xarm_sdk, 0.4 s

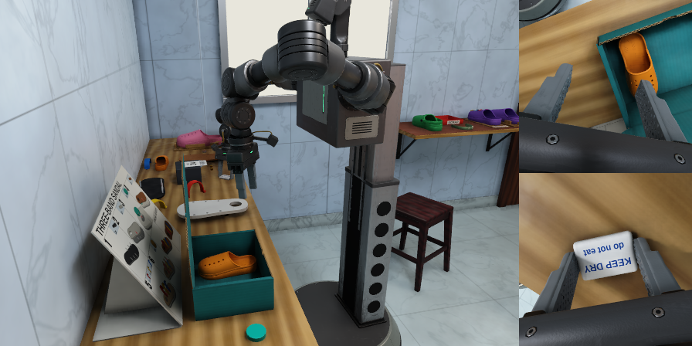R 391 -404 14, 16 16 -97, 70 -71 0, 56. L 448 281 221, -8 6 -99, 60 80 0, 64. Base. Camera 665 1203 611, -25 -91 -34, -96 27 -2
right.set_servo_cartesian([390.6, -404.1, 14.1, -180.0, -13.0, 44.8])
right.set_gripper_position(430)
left.set_servo_cartesian([448.5, 281.2, 220.6, 179.9, -6.0, 143.4])
left.set_gripper_position(498)
base.move(0.0, 0.0, 0.0)

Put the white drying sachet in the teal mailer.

right.set_servo_cartesian([387.3, -407.4, 46.4, -180.0, -13.0, 44.7])
right.set_gripper_position(412)
left.set_servo_cartesian([448.5, 281.1, 220.6, 179.8, -6.0, 143.4])
